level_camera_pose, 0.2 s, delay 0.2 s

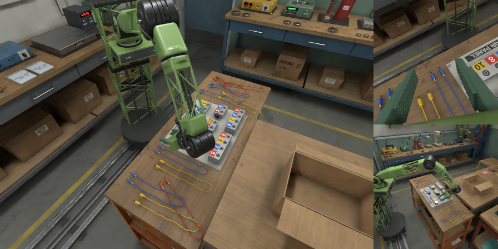R -93 709 596, -56 55 62, 73 -1 68, 64. Base. Camera 883, 0 73 68, 100 0 0
R477677399444555562573499568064 B500500500

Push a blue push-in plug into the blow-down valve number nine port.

R479681393443554562573500568064
